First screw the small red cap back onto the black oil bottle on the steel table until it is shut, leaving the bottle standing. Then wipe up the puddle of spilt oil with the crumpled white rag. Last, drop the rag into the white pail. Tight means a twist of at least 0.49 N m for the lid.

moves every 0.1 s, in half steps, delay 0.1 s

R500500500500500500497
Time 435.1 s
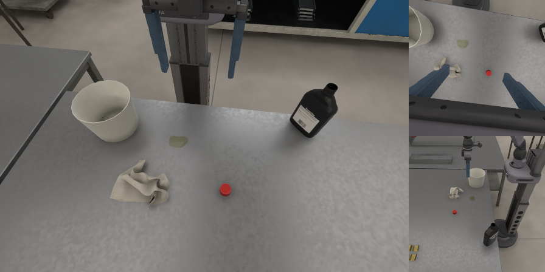C559 R496570330500600500599500488128e481483403

R513504504500496500500
R533510509500488500492
R560518517500480500500
R580524524498472499495
R590526527498468499500
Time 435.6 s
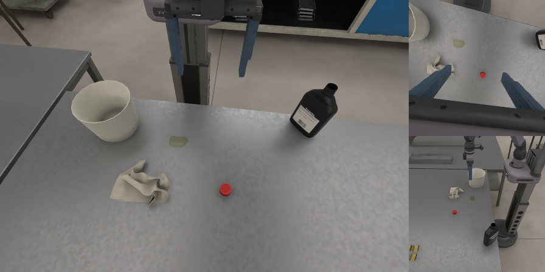C559 R506573333500600500600500499115e483483403

R592526528498466499494
R594528526500466500500
R594528526500468500495
R594528526499468498500
R592528528499468498495
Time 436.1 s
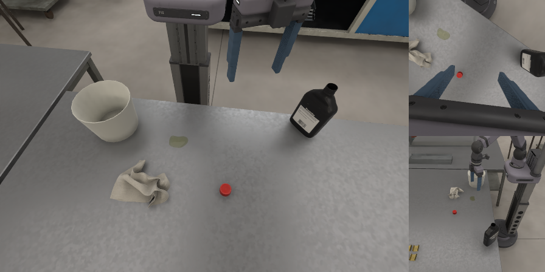C559 R531581340500600499595501530104e493485404

R592528528501470498500
R594528528501470498495
R594528528499470498500
R592528526499472498494
R592526528501472498500
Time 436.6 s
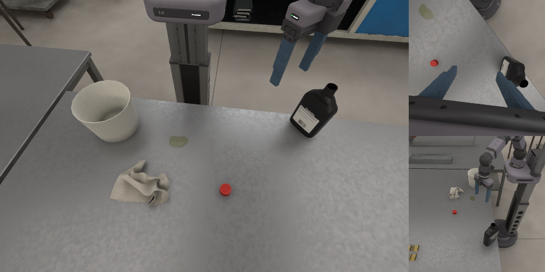C559 R557589348501600498582500557088e506492403

R594528528501472498495
R594528526499474498500
R594528526498474499495
R594528528499474498500
R594528528499476498497
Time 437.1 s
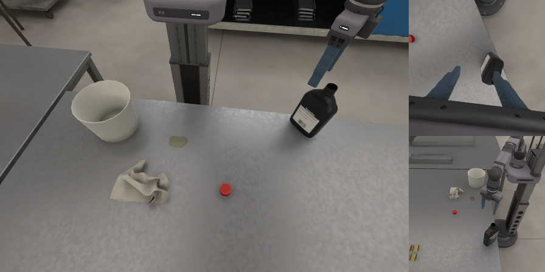C559 R583596356501600498565500576078e521505402

R581524523499480498500
R562518515501484498500
R539510509501490498500
hold
hold
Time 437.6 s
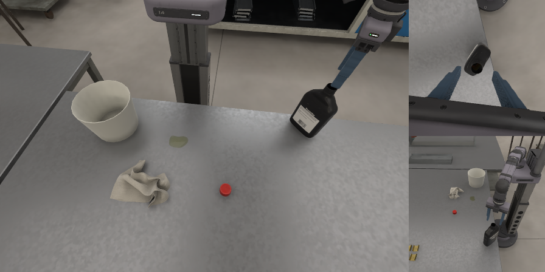C559 R600602361503600499553500585075e533524403

hold
R500500500
R500504500500500500494
R498518499
R496532499500502500496
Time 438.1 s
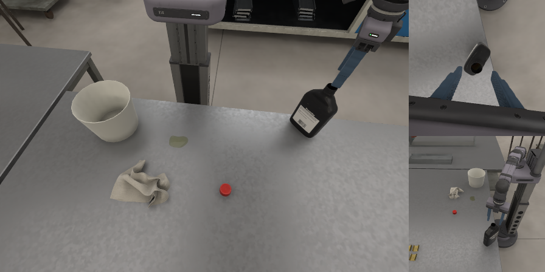C559 R599602361503600498553500585069e533524403

R498540499
R500542500500500500497
R500538500
R501530498
R501518498
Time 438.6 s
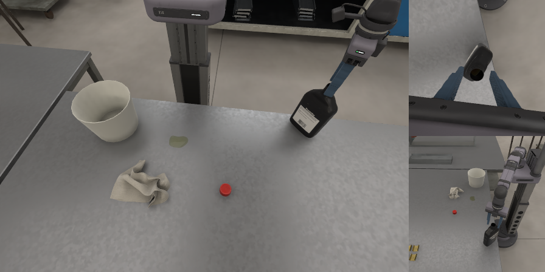C559 R599612361503600499553500585062e533527402

hold
hold
R499498502500500500460
R500500500500500500460
R500500500500500500460
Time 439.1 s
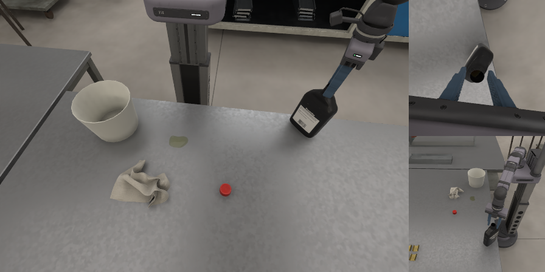C559 R599614361503600498553500585036e534528402

R500500500500500500490
R500500500500500500490
R500500500500500500490
hold
hold
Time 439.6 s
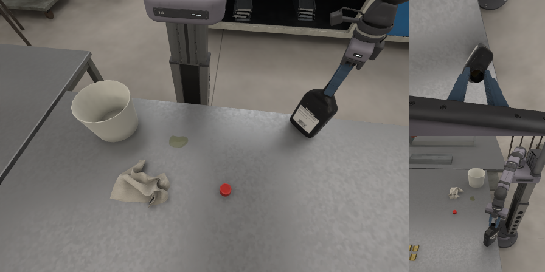C559 R599614361503600498553500585034e534528402

hold
hold
R497486497
R491474495500502500500
R478476488498506499500
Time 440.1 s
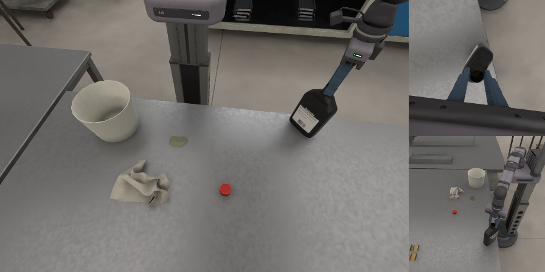C559 R598613361502600499553500585034e533527402

R467488485499506498500
R474504489500504500500
R491512495
R500510500
R501504502500500500528
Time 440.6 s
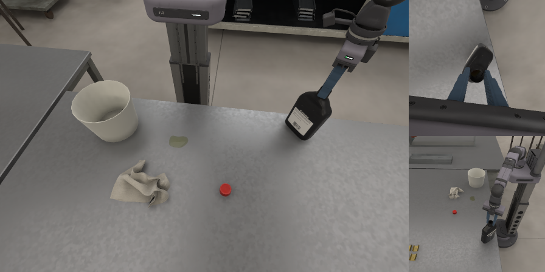C559 R593614358502600498557500582034e531522401

hold
hold
hold
R500502500
hold
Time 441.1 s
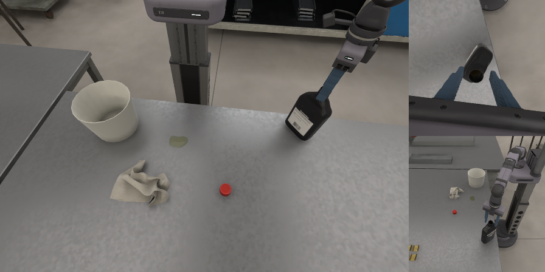C559 R594614358502600498557500582062e531522401

hold
R500478500502500501503
R497454497501500502506
R480444484
R459450470
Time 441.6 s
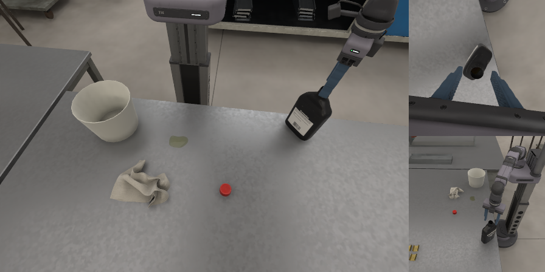C559 R593608358502600499556500583068e530521401

R439470452501504498500
R425492440499506498500
R420508438497504497500
R420518438495504495500
R423528441497504495500
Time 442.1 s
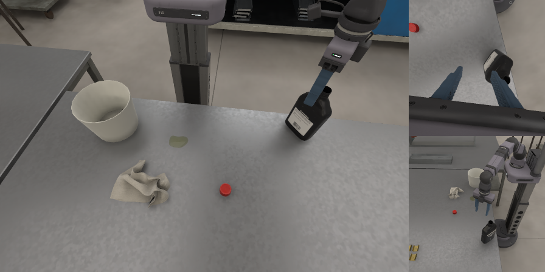C559 R574604343504600497559500581068e520510396

R427538442497504497500
R430550445497506497500
R433558448495506496500
R435558449495504496500
R433560448497504497500
